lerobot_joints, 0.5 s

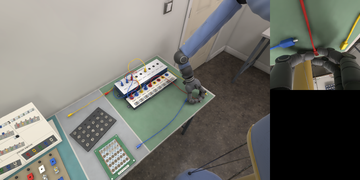R joints 56 84 -108 111 -64 7 -109, 207 -552 12, -51 27 -82, -70 -68 21, 0, tips 0 -13 159, 15 15 161, -15 2 156. Torso joints 885. Base. Camera 494 119 921, 15 -60 -79, -98 -20 -4
{"j1.pos": 55.8, "j2.pos": 84.1, "j3.pos": -107.6, "j4.pos": 110.9, "j5.pos": -64.5, "j6.pos": 6.6, "j7.pos": -109.2, "grip.pos": 0, "thumb_x.pos": 0.0, "thumb_y.pos": -12.7, "thumb_z.pos": 159.0, "index_x.pos": 15.2, "index_y.pos": 15.4, "index_z.pos": 161.0, "middle_x.pos": -15.2, "middle_y.pos": 2.5, "middle_z.pos": 156.2, "t1.pos": 884.9, "forward.pos": 0.0, "left.pos": 0.0, "turn_left.pos": 0.0}

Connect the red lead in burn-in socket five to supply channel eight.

{"j1.pos": 57.1, "j2.pos": 86.5, "j3.pos": -105.8, "j4.pos": 113.7, "j5.pos": -67.4, "j6.pos": 7.0, "j7.pos": -108.5, "grip.pos": 0, "thumb_x.pos": 0.0, "thumb_y.pos": -3.2, "thumb_z.pos": 153.1, "index_x.pos": 15.2, "index_y.pos": 3.2, "index_z.pos": 155.6, "middle_x.pos": -15.2, "middle_y.pos": 2.5, "middle_z.pos": 156.3, "t1.pos": 885.0, "forward.pos": -0.1, "left.pos": 0.0, "turn_left.pos": 0.0}
